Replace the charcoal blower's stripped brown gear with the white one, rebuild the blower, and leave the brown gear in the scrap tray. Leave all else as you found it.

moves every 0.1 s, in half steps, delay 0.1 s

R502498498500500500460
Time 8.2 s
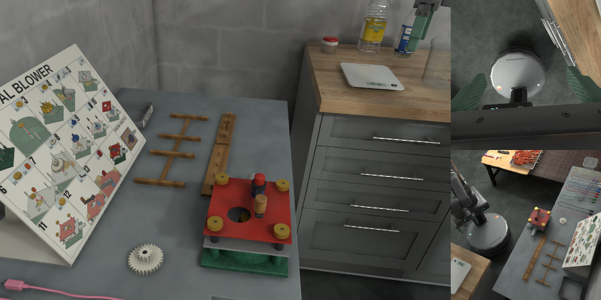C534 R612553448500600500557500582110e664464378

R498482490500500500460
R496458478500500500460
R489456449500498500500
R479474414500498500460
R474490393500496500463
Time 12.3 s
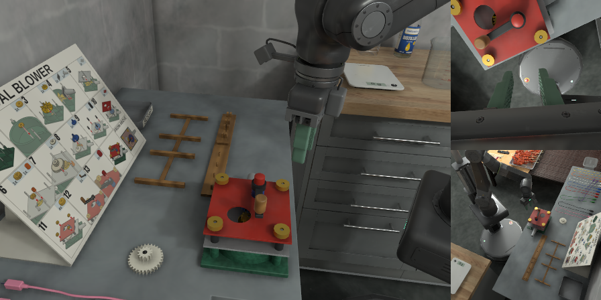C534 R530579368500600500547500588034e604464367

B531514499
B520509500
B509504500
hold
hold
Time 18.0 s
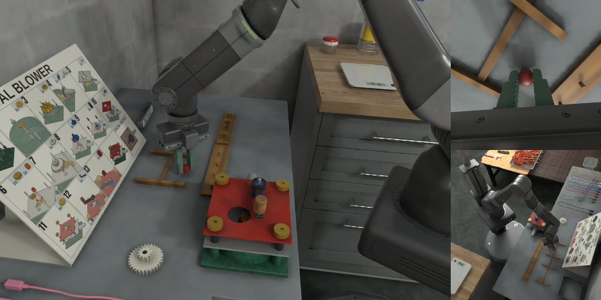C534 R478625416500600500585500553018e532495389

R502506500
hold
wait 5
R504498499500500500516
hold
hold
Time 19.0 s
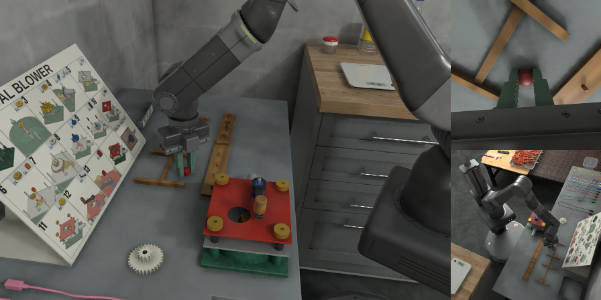C534 R479627416500600500585500553019e531497389

hold
R502488500
R502468500500498500500
R502442502500484502500
R502420502500462502500
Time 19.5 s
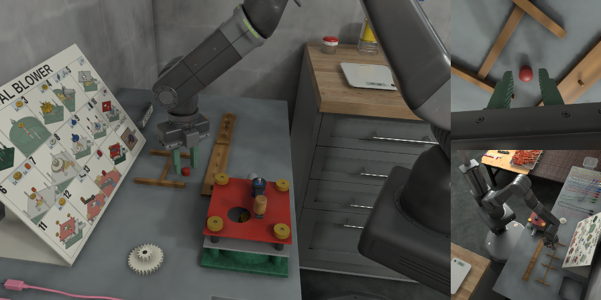C534 R479622416500600500584500555034e533495389

R504408499500444500500
R504404497500432498500
R510414488500428500500
R522428474500428500500
R534448460500428498500
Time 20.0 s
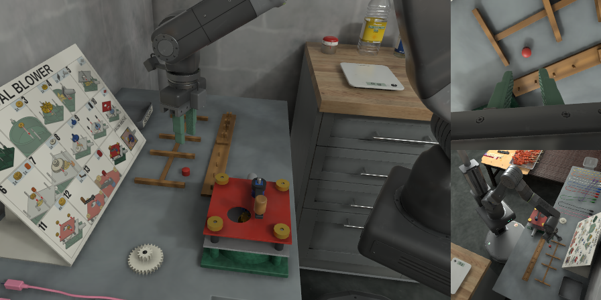C534 R480599414499600500541500591034e546483386

R540470451500428500500
R546486446500428500500
R547494443500428500500
R545498444500428498500
R547500443500428498500
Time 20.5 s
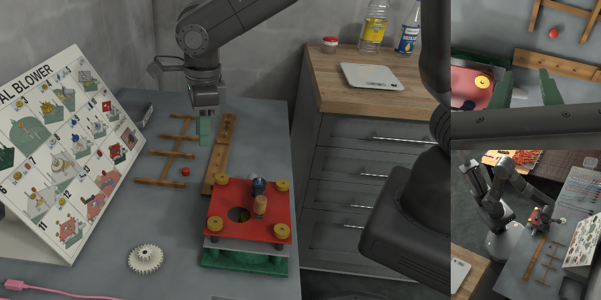C534 R491593400500600500474499597034e557475379

R547500443498428500500
R549498441498428500500
R551498439500426500500
R552498436500426500500
R555498432500430500500
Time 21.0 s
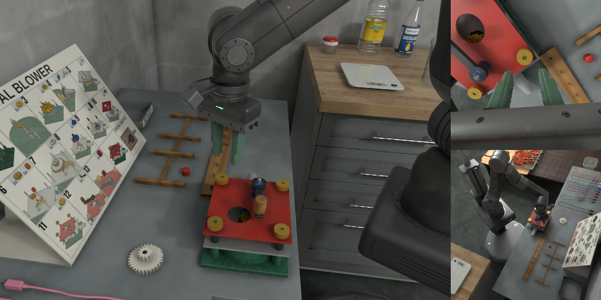C534 R503593383500600500418499558034e567470372

R559498429500432500500
R556500434498442500500
R544500448498458498500
R529498467500474498500
R514500486
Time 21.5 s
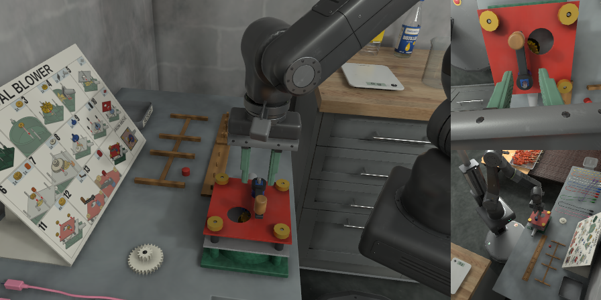C534 R516593367500600500400500509034e578466366

R504500497498498500500
hold
R500498502
R500510500504502499500
R498530500510502500500
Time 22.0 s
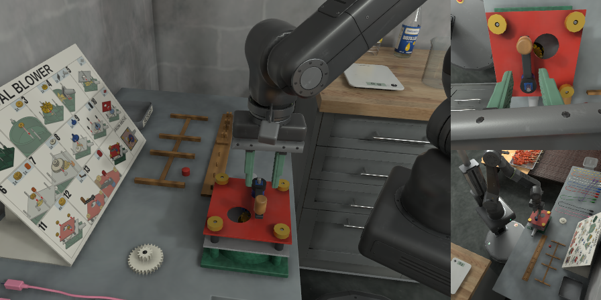C534 R517593366500600500400500507034e579466366

R498542500512500500500
R500536502
R502522502
R502508502
hold
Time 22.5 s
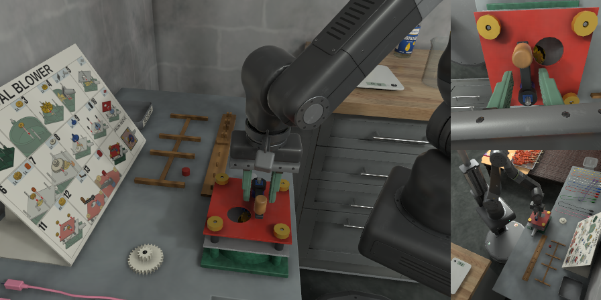C534 R517602365500600506400500507034e572469362

hold
hold
R500500502
hold
R500500502
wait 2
R500498502500500500466
hold
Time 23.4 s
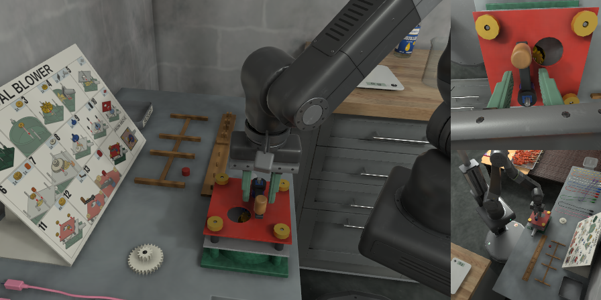C534 R517602366500600506400500507034e571469362

hold
R502500500
hold
hold
R500498500496500501500
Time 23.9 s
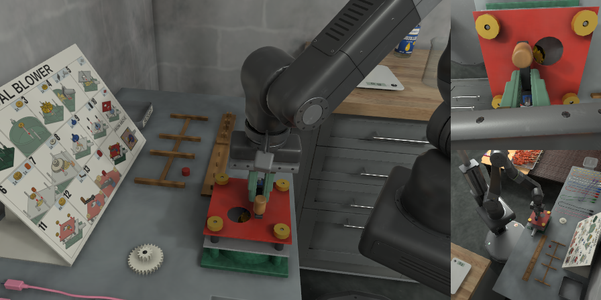C534 R517602366500600507400500508013e571469362

R500496500488500500500
R500488500488500500500
R500478500494500501500
R500468500
R500466500
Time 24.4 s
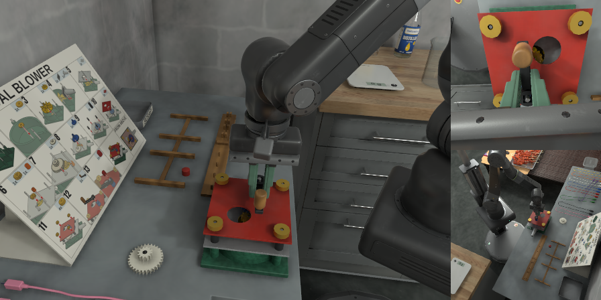C534 R517599366500600500400500508013e573468364

R490462504500502500500
R469454509500506500500
R440460518500508500500
R409480527500512500500
R390496533500516500500
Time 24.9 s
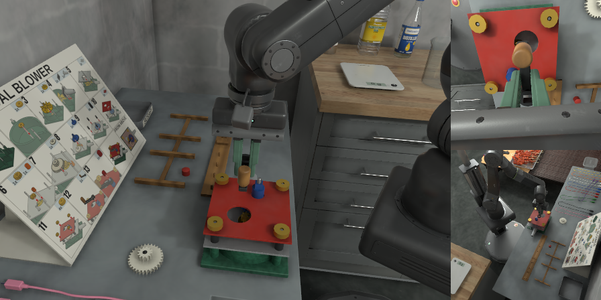C534 R507589368500600500401500512013e577467366

R386500535500516500500
R390510533500518502500
R396528532500518502500
R419558524500518502500
R456590514500518502500
